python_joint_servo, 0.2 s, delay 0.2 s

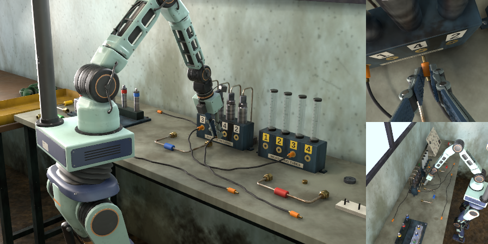R joints -5 38 3 114 -7 4 3, 577 85 68, 39 8 -92, 20 -98 0, 13. Torso joints 431. Base. Camera -597 -1366 700, 54 78 -30, 82 -57 1
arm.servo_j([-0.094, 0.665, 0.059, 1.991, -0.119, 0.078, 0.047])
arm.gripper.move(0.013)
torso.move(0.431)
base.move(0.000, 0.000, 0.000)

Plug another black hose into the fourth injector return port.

arm.servo_j([-0.089, 0.696, 0.071, 1.918, -0.116, 0.122, 0.045])
arm.gripper.move(0.000)
